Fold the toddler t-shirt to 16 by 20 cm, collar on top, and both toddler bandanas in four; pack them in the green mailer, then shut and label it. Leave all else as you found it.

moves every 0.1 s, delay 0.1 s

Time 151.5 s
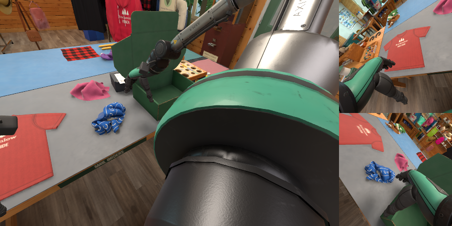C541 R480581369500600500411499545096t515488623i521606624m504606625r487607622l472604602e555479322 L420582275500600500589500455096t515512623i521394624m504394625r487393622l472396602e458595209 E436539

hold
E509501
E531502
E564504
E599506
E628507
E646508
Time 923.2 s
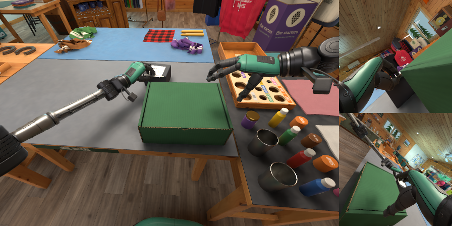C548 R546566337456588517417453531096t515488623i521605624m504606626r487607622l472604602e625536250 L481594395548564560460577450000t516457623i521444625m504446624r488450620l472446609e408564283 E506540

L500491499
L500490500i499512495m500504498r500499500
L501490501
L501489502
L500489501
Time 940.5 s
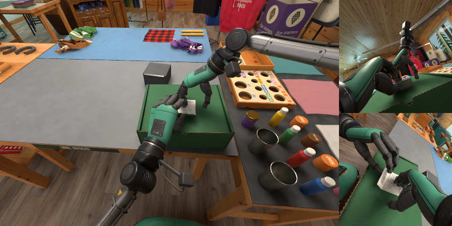C548 R524583338508599489403511524053t515512624i521581626m504579625r488584622l472584609e602528281 L513577323548545576497587450024t515473624i521434625m504434625r487433621l473431609e431599217 E506540

Rr500499500 L500502497
Rm499512504 L500502497
Rr499498500 L500502497
Rm499513504 L500501496
L500501497
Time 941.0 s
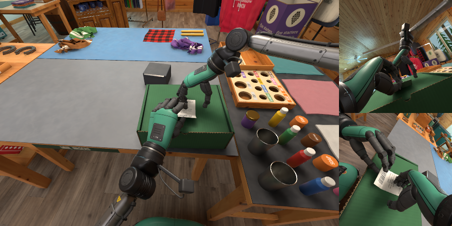C548 R524583338508599489403511524054t515512624i521581626m504580625r487582622l472584609e602528281 L512578320548545576497587450024t515473624i521434625m504434625r487433621l473431609e432598213 E506540

L501501497
Rm499514504 L501501497
L500501496
L500501496
Rm499515504 L500501497e499497495
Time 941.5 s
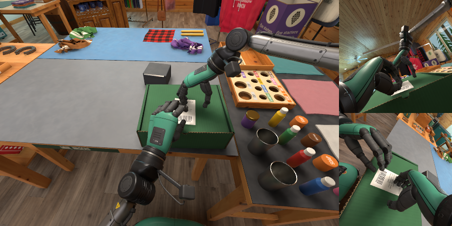C548 R524583338508599489403511524054t515512624i521581626m504580625r487582622l472584609e602528281 L512578317548545576497587450024t515473624i521434625m504434625r487433621l473431609e432597209 E506540

L500501497e499497496
L500501498e499498496
Rm499515503 Le500500498
Rm499516503
hold
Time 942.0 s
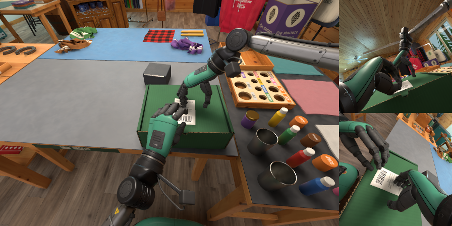C548 R524583338508599489403511524054t515512624i521581626m504580625r487582622l472584609e602528281 L512578316548545576497587450024t515473624i521434625m504434625r487433621l473431609e432597208 E506540

hold
hold
Rm499516503
L500501503
Rm499517503 L500502504
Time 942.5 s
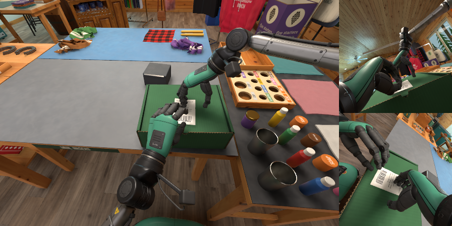C548 R524583338508599489403511524054t515512624i521581626m504581625r487582622l472584609e602528281 L512578316548545576497587450024t515473624i521434625m504434625r487433621l473431609e432597208 E506540

hold
hold
hold
R501510500 L500500500t500496500i500504500m500504500r500504501l500505500
R501507500m499517503e496497503 L501501498
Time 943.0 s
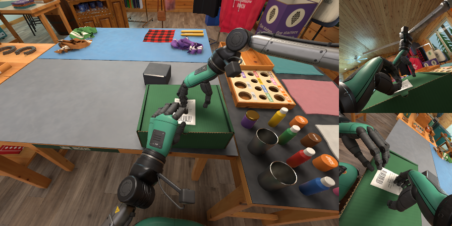C548 R524583338509599489404511524054t515512624i521581626m504581625r487582622l472584609e602528281 L512578316548545576497587450020t515471624i521436625m504436625r487435622l473434609e432597208 E506540

R501504500e496496503 L501501496i500505500m500504500r500505500l500505500
R501500500e496497503 L502501494t500497500i500505500m500504500r500505500l500504500
R500496500e497496502 L502501493t500497500m500504500
R499494500 L502502492t500497500
R499492500 L503503492t500501500m501500500e501496492
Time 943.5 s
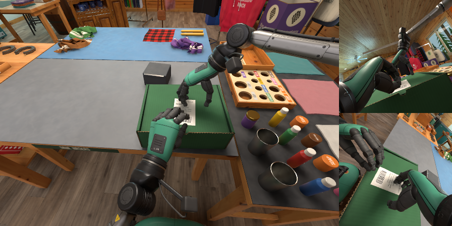C548 R525581337510599487404513523062t515512624i521581626m503597628r487582622l472584609e601526280 L514579312548545576497587450010t515467624i521442625m504441625r487441622l473439609e434595203 E506540

R500491500m500492499 L504503491t500495499i500504499m500501500e497496495
R500492500499503500500m501486498 L504504490t500499500i501500500e493497499
R499495501499507499500m501487498 L505506489t500496499i500502499e491498500
R498497503499511499500m501492498 L506511489t501490497i500505498m500503499e491498501
R497498504499513498500 L508516488t500499500i499500500m501500500e490499503
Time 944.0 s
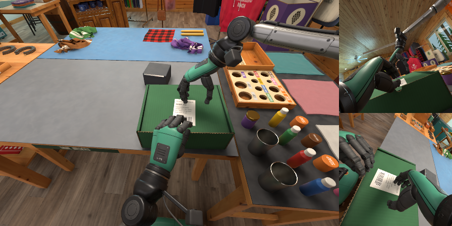C548 R524578338510598485407515534055t515512624i521581626m504582625r487582622l472584609e601523280 L516583307548545576497587450000t516459622i521446624m504443625r487441622l473439609e431594202 E506540

R497498505499514498500 L509522487t500496499i500502500m500501500
R495498506499514498500 L510525487t499506503i500496502m500498501
R494498508499514498500 L508526489t499504502
R493499509499514499500 L506524492500500500500
R493499510499514499500 L503520497i500499500
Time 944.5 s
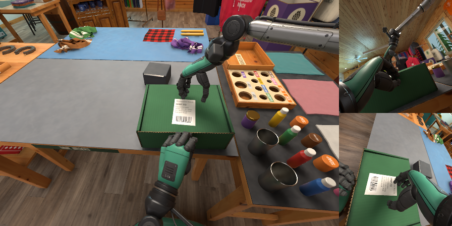C548 R521577341508598480418518555055t515512624i521581626m504581625r487582622l472584609e599520281 L520594301548545576498587450007t515464625i521442626m504442625r487441622l473439609e425594206 E506540

R492499510499513498500 L502515501
R491499511500512498500 L501509504
R491499511500512498500 L500506506
R492499510500511499500e489492505 L500502507
R493499509499510499500 L500501507
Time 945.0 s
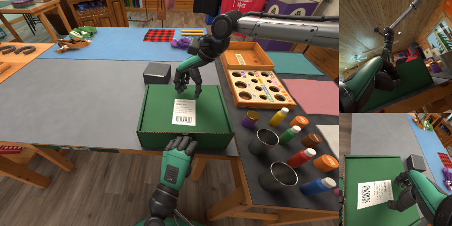C548 R517577346507597477431521569055t515512624i521581626m504581625r487582622l472584609e593518284 L520598303548545576497587450007t515464625i521442625m504442625r487441622l473439609e425595209 E506540

R494500508500508499500 L500500507
R495501507500507499500 L500500507
R497500504 L500500508
L500500509
L500500509
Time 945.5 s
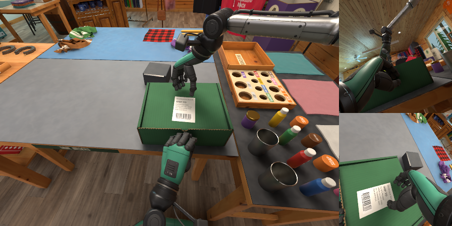C548 R515576349506597476438522575055t515512624i521581626m504581625r487582622l472584609e590516286 L520598308548545576497587450007t515464625i521442625m504442625r487442622l473439609e426596211 E506540

R500500500 L501500508
L501500508
L500500508r501499500
L500500508
L500500507e505501500
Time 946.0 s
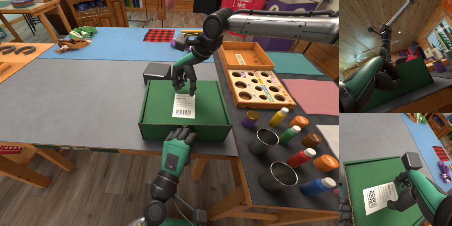C548 R515577349506597476438522575055t515512624i521581626m504581625r487582622l472584609e590516286 L521598312548545576497587450007t515464625i521442625m504442625r488442621l473439609e428598213 E506540

L500499507r500499500
L500499506r499499500
hold
hold
hold
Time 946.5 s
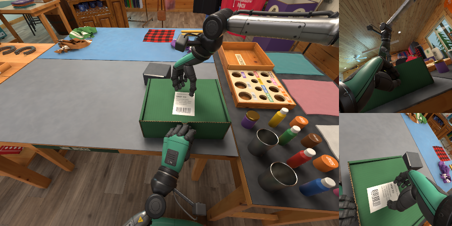C548 R515577349506597476438522575055t515512624i521581626m504581625r487582622l472584609e590516286 L521598314548545576497587450007t515464625i521442625m504442625r488441621l473439609e429598214 E506540

Lr500498501
hold
L500500499
L500499498
hold
Lr500501500
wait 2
R500505500
R501510500
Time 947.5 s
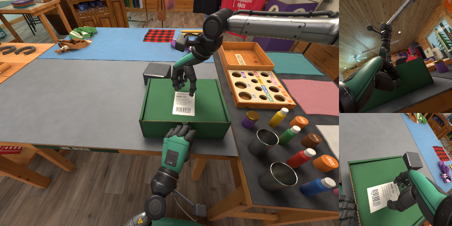C548 R515577349506597477438522575055t515512624i521581626m504581625r487582622l472584609e590517286 L521598313548545576497587450007t515464625i521442625m504442625r488441622l473439609e429598213 E506540

R501514500
R501513500
R500513500
R500511500
R500509498
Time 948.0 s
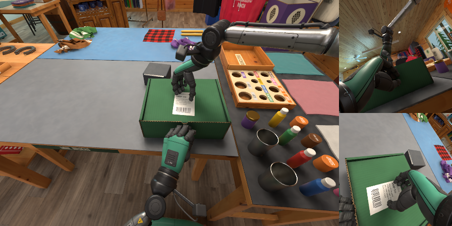C548 R515583350505597478438521576053t515512624i521580626m505579624r487581622l472584609e590519287 L521598313548545576497587450007t515464625i521442625m504442625r488441622l473439609e429598214 E506540

R500510497m499502501
R500510494498499499500m499503502r501501500
R500510491497498499500
R500510487497498499500i500501500m500504502r501502500
R500510484497498499500i500501500
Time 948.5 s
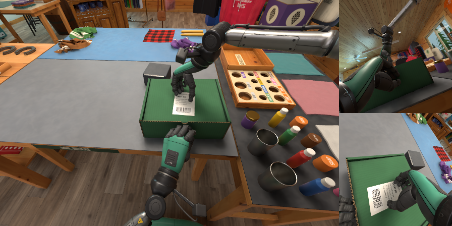C548 R515583347505598479437519575054t515512624i521581625m503580624r487583621l472584609e592519286 L521598313548545576497587450007t515464625i521442625m504442625r488441622l473439609e429598214 E506540

R500510482e505498497
R500510481496498499500m501504502
R500510481496498499500m501504503
R500510481496498499500
R500510482m502504503r500499500
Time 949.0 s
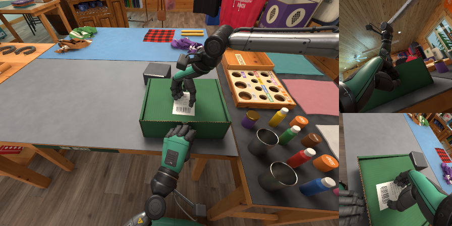C548 R515583341505598480435519574054t515512624i521582625m503581624r488583621l472584609e595518284 L521598313548545576497587450007t515464625i521442625m504442625r488441622l473439609e429598213 E506540

R500510482496498499500
R500510484496496499500
R500510485496494498500
R500510485497494498500m501505503
R501509485497494499500
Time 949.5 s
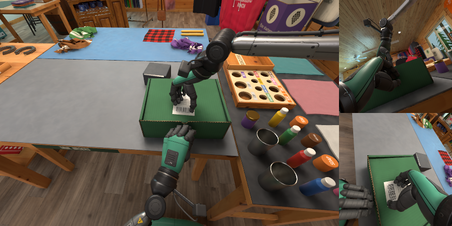C548 R514583335507598480431519570054t515512624i521582625m504580624r488582621l472584609e597518282 L521598313548545576497587450007t515464625i521442625m504442625r488441622l473439609e429598213 E506540

R501509485496494499500m501506504
R501509485496493499500
R501510486496493498500e500500500
R501510486496494498500m501506503
R501511485496494498500
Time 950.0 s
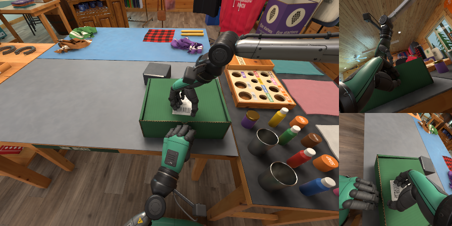C548 R514583329510598481424520562054t515512624i521582625m504581625r488582621l472584609e599517281 L521598313548545576497587450007t515464625i521442625m504442625r488441622l473439609e429598213 E506540

R501511485497493499500m501507503
R502511486497493499500
R502510487496494498500
R501510489496496498500
hold
